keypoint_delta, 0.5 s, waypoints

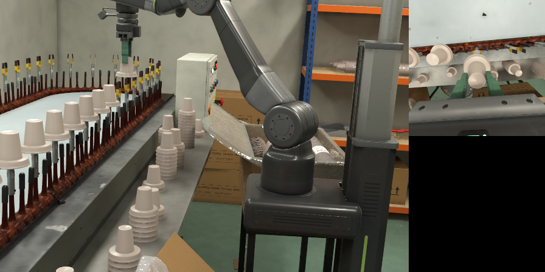R -255 176 1887, 0 100 -1, 10 1 99, 35. Base. Camera 454, 1 22 97, 100 -5 0

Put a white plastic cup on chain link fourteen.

R473507503499501506498500497
